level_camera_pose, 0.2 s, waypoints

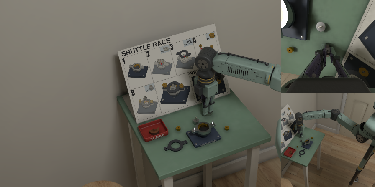R 146 1275 1394, 0 100 0, -56 0 83, 10. Base. Camera 1304, -6 64 76, 100 9 0
R537819599500600500444500583010 B500500500

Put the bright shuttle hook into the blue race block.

R537819598500600500444500583010
